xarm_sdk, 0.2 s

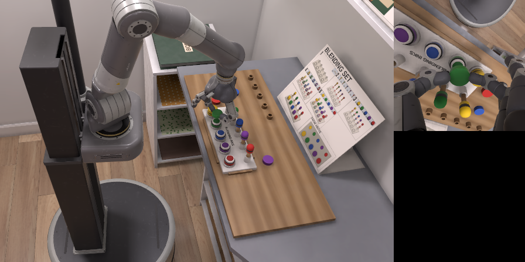R 444 66 90, -2 3 -100, -59 80 4, 32, tips 0 -28 157, 30 95 176, 0 27 160, -30 95 176. Base. Camera 179 -943 1098, 13 67 -73, 99 -12 7
arm.set_servo_cartesian([443.5, 66.0, 89.7, 177.7, 0.1, -143.6])
arm.set_gripper_position(179)
arm.move_thumb(0.0, -28.4, 157.4)
arm.move_index(30.3, 94.8, 176.3)
arm.move_middle(0.0, 26.9, 159.6)
arm.move_ring(-30.3, 94.9, 176.3)
base.move(0.0, 0.0, 0.0)

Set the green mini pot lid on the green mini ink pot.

arm.set_servo_cartesian([444.0, 64.6, 82.6, 178.0, -0.1, -143.7])
arm.set_gripper_position(96)
arm.move_thumb(0.0, -17.4, 152.4)
arm.move_index(30.3, 95.2, 176.3)
arm.move_middle(0.0, 7.8, 151.4)
arm.move_ring(-30.3, 95.0, 176.5)
